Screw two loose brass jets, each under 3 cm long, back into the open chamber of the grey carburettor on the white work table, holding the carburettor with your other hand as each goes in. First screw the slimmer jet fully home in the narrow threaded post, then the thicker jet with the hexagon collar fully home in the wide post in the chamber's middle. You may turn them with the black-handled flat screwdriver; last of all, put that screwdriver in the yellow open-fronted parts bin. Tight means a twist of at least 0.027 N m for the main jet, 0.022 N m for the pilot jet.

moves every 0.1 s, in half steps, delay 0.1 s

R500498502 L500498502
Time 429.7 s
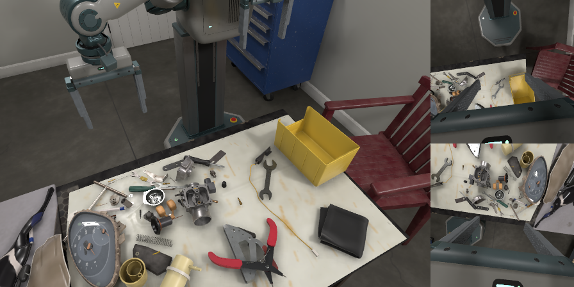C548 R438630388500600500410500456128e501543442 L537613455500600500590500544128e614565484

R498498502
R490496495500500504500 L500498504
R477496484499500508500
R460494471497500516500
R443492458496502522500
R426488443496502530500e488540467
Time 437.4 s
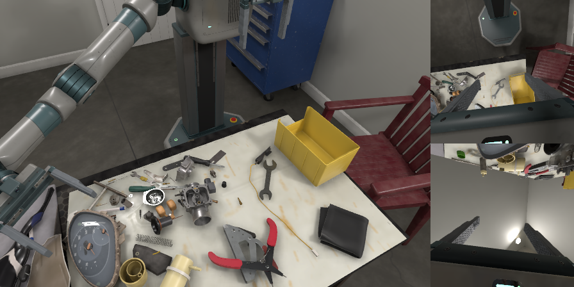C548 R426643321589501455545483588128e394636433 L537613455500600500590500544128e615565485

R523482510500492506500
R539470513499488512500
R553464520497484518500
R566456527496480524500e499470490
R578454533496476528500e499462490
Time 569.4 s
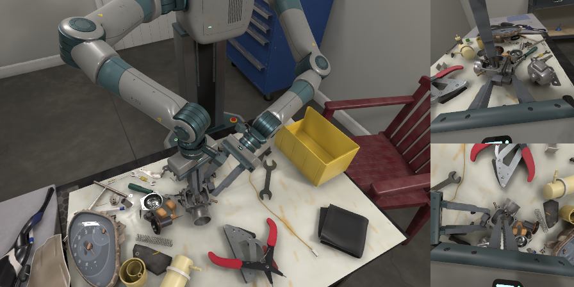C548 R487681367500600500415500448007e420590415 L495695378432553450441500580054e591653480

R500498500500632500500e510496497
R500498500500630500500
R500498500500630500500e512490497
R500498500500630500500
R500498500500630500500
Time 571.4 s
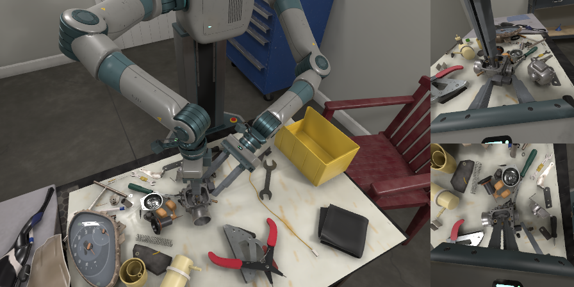C548 R487681366500600501502499600007e422586415 L495695378432553450441500580054e591653481

hold
hold
R500498502500500500510
R500498502498498500507
hold
R500496502498498502500
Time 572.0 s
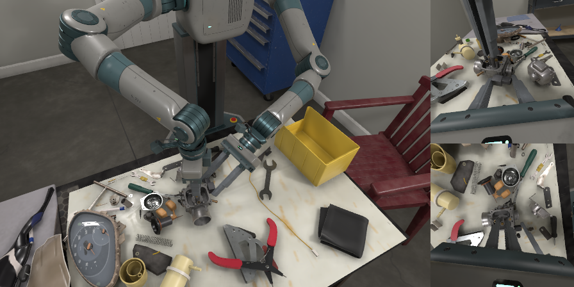C548 R487681366501600500502500600014e422586415 L495695378432553450441500580054e591653481

hold
hold
R502496502
R502496502500476500500
R502496502498438500500
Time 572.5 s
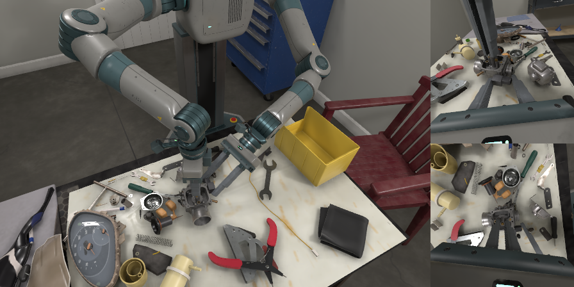C548 R487681366500600500499500600014e422586415 L495695378432553450441500580054e591653481

R500496504498400500500e500512498
R500496504498378500500
R500498502500368500500
R500498502500364500500e504514496
R502498502500364502500
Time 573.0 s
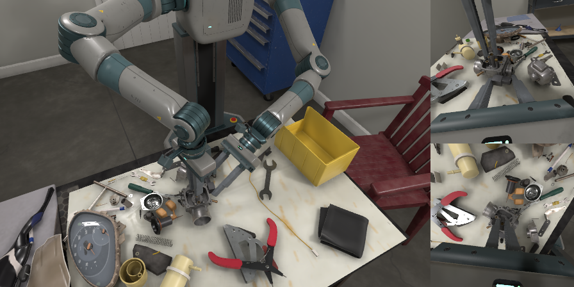C548 R487681366500600500424500565014e421589415 L495695378432553450441500580054e591653481

R502496502498364500500
R502498504498362500500e504514496
R500498504498362500500
R500498504498362502500
R500498502498364502500e506512496
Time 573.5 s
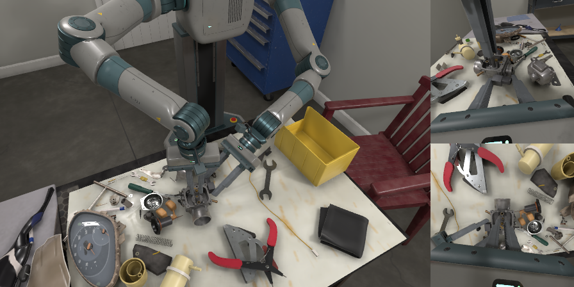C548 R487681366500600500405500469014e420591415 L495695378432553450441500580054e591653481

R502496502500364502500
R502498502500362502500e510504497
R502498502500362500500
R500498502498362500500
R500496502498364500500e502512498
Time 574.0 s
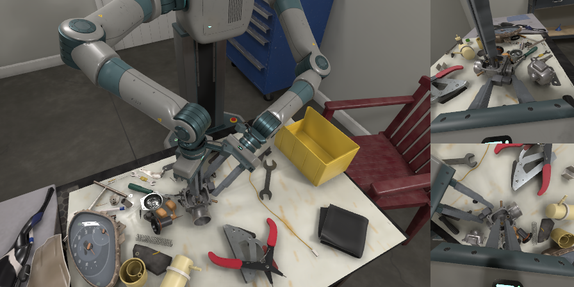C548 R487681366500600500476500403014e420592415 L495695378432553450441500580054e591653481

R500498504498362500497
R502496502498362500500e504506498
R500496502498362500500
R500496502498364500500
R500498504498364502500e504508498
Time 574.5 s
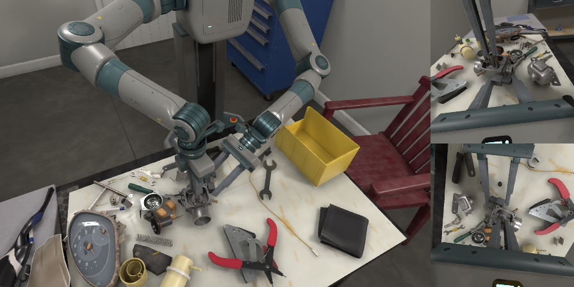C548 R487681366500600500570500429011e419594415 L495695378432553450441500580054e591653481

R502498504498364502500
R502498502498362502500
R500498502500362500500e504510498
R498498502500364500500
R500498502500392500500
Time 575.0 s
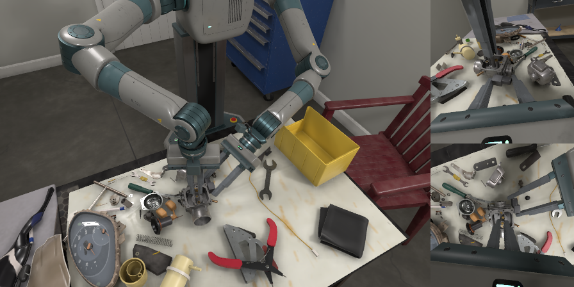C548 R487681366500600500598500522011e419595415 L495695378432553450441500580054e591653481

R502500502500434500500
hold
hold
hold
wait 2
R500500504500500500489
